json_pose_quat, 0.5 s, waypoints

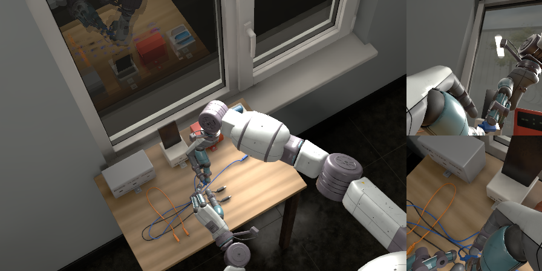R 842 99 77, -72 20 -66, 69 31 -66, 0, tips 22 45 153, 24 70 155, 9 54 83. L 801 127 73, 90 -32 -31, -44 -55 -71, 8, tips 22 -38 153, 24 -78 155, 8 -55 93. Base. Camera 81 417 1946, 43 -19 -88, -51 -86 -7
{"right": {"position": [0.842, 0.099, 0.077], "rotation": [0.379, -0.563, -0.717, 0.160], "gripper": 0.000, "thumb": [0.022, 0.045, 0.153], "index": [0.024, 0.070, 0.155], "middle": [0.009, 0.054, 0.083]}, "left": {"position": [0.801, 0.127, 0.073], "rotation": [0.147, -0.672, 0.451, -0.568], "gripper": 0.008, "thumb": [0.022, -0.038, 0.153], "index": [0.024, -0.078, 0.155], "middle": [0.008, -0.055, 0.093]}, "base": [0.000, 0.000, 0.000]}

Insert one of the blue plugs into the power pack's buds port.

{"right": {"thumb": [0.023, 0.050, 0.152], "index": [0.025, 0.065, 0.154], "middle": [0.009, 0.055, 0.082]}, "left": {"position": [0.811, 0.122, 0.069], "rotation": [0.150, -0.677, 0.446, -0.566], "thumb": [0.022, -0.039, 0.153], "index": [0.023, -0.079, 0.155], "middle": [0.008, -0.055, 0.092]}}
